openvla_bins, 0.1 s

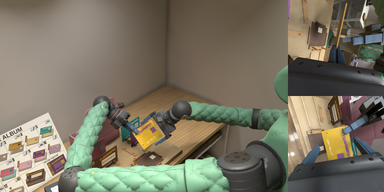R 30 175 1510, -66 55 51, -57 -81 12, 110. L -40 174 1525, 76 64 10, 47 -44 -77, 2. Camera 1942, -2 -86 -51

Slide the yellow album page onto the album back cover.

128 128 128 128 128 128 255 128 128 128 128 129 127 0
